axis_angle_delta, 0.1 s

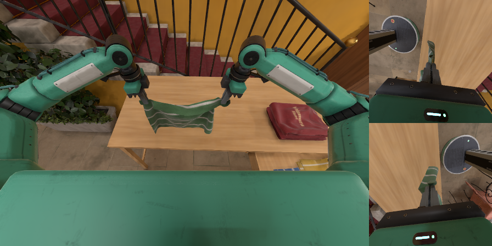R 501 -172 1202, -1 14 -99, -100 0 1, 3. L 498 172 1205, 0 -10 -99, 100 -1 0, 2. Base. Head 0 57. Camera 126 0 1607, 54 0 -84, 0 -100 0

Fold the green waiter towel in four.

right position: 0.0 0.0 0.0; rotation: -0.01 0.23 0.97 0.1; gripper: 0.1
left position: 0.0 0.0 0.0; rotation: 0.70 -0.69 0.17 0.1; gripper: 0.2
base: 0.0 0.0 0.0
head: 0.0 -0.1
